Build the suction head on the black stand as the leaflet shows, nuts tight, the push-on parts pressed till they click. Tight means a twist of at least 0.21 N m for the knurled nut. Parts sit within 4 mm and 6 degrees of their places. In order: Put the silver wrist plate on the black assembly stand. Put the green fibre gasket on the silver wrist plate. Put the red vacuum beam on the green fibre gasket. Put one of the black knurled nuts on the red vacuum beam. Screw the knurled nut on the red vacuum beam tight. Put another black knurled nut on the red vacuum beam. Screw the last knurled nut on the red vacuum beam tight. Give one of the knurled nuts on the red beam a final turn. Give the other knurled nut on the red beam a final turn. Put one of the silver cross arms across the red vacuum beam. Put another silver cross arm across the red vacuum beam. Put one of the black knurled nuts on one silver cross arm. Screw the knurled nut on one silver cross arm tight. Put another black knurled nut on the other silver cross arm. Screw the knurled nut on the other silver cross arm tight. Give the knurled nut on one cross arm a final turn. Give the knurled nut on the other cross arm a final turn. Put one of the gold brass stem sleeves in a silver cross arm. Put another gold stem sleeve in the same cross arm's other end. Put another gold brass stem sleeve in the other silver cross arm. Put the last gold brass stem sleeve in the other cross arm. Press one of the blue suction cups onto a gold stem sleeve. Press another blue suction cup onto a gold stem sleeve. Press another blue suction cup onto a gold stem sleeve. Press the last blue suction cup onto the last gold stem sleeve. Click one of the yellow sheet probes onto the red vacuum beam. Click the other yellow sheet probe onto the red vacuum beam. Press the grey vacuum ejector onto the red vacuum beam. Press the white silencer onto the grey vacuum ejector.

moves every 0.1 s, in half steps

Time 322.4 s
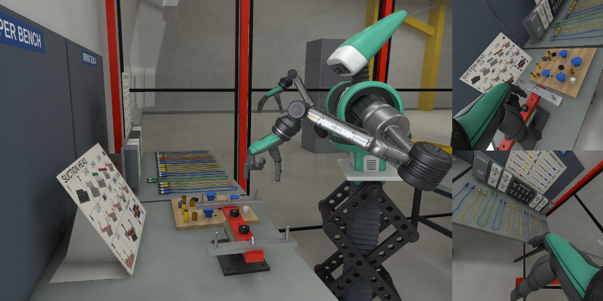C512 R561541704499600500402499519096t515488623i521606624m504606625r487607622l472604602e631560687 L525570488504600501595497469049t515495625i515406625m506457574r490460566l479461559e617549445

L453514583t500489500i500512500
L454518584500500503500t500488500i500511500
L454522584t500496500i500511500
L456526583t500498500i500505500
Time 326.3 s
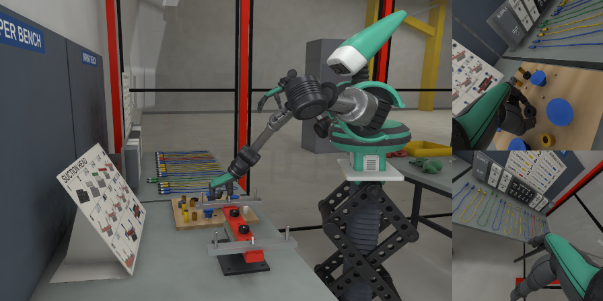C512 R561541704500600500402500519096t515488623i521606624m504606625r487607622l472604602e631560687 L496611542499600500595501469011t515471624i515434625m506456570r490460562l479461556e553511475

L502426491m500500497r500500497l500500498
L504408483m500500497r500500497l500500498
L507406459498500499500
L512414438m500500497r500499498l500499498
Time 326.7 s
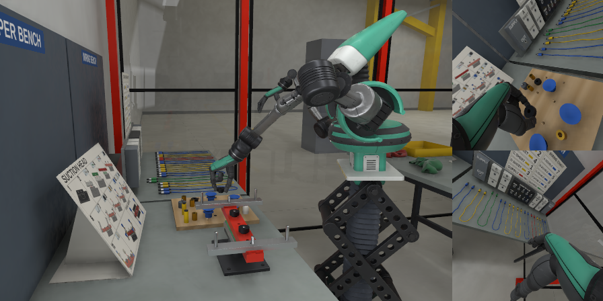C512 R561541704500600500402499519096t515488623i521606624m504606625r487607622l472604602e631560687 L497594538499600500595501470011t515471624i515434625m507456566r490460559l479460553e561501469

L515430419
L516444407e586502430
L518456399m500499498r499499499l500499499
L520464400
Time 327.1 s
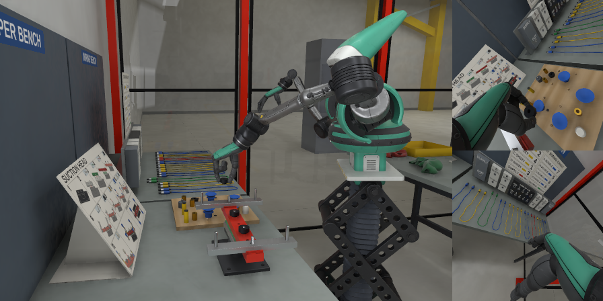C512 R561541704500600500402499519096t515488623i521606624m504606625r487607622l472604602e631560687 L499583522499600500595501470011t515471624i515434625m507456564r490459558l479459552e578502454

L518476419
L513486440r500499499
L508490455e543630473
L510492456e541650487
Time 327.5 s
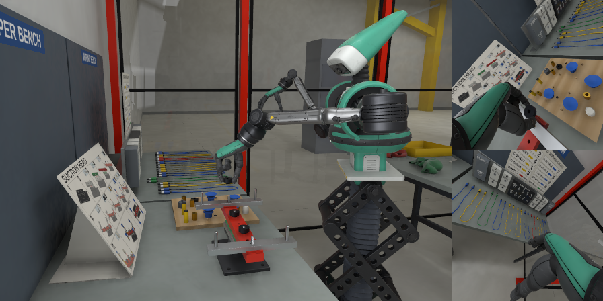C512 R561541704499600500402499519096t515488623i521606624m504606625r487607622l472604602e631560687 L502577506499600501595501469012t515471624i515434625m507455563r490458556l478459551e592523444

L512492438e544636503
L518490409e554610510
L522488394e553586515
L523494387e548564514
